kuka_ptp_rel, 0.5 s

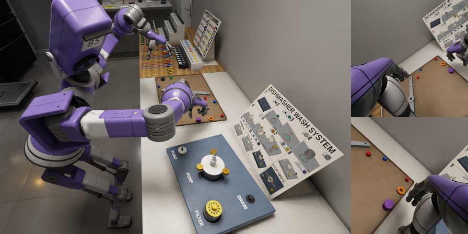R joints 125 20 -104 93 61 -63 72, 583 26 95, -1 0 -100, 98 21 -1, 52, tips 15 13 125, 24 80 125, 6 80 125, -10 40 66. L joints 146 69 -75 125 91 -97 56, 419 238 333, 0 0 -100, -100 0 0, 96, tips 15 12 123, 21 -106 124, 4 -106 125, -13 -107 122. Torso joints 406. Base. Camera 359 -679 730, 11 74 -66, 99 -16 -1

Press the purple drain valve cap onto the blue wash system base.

R: PTP_REL {A1 -2.61, A2 -8.77, A3 -0.06, A4 -11.65, A5 0.06, A6 0.03, A7 0.53}
R: GRIP(52.4)
L: PTP_REL {A1 -0.22, A2 0.04, A3 -0.14, A4 0.17, A5 -0.15, A6 0.17, A7 0.11}
SET_torso({t1 1.4})
